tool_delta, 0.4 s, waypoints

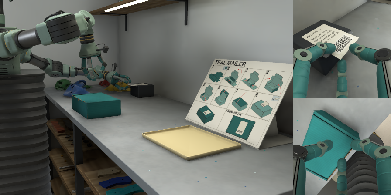R -229 141 1318, 15 98 8, -86 17 -48, 36, tips 0 -26 147, 22 13 147, -22 13 146. L -124 248 1907, 85 26 -46, -30 -48 -82, 28, tips 0 22 146, 19 -11 147, -19 -11 146. Base. Camera 330, 0 18 98, 100 0 0

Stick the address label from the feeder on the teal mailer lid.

R500500500500500500499t500500500i500500500m500500500 L502501513501500500501t500500500i500500499m500500500 B500500500
